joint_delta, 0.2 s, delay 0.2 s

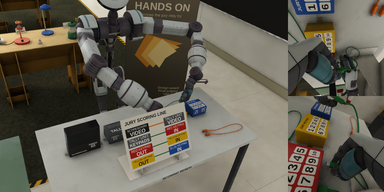R joints 99 13 -123 67 -36 36 130, 730 105 54, -17 3 -99, 25 97 -2, 8, tips 21 43 153, 30 72 155, 6 71 154. L joints 94 71 -109 104 138 -30 119, 668 257 187, 50 -86 0, 14 8 99, 1, tips 23 -43 153, 24 -72 155, 8 -56 81. Torso joints 557. Base. Camera 1816 -719 1268, -70 41 -58, 46 88 6

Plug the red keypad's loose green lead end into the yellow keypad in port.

R490501510489508520488492t503523492i499483494m500493497 L500499500499500500500499t501496499i501505499m500500500 B500500500
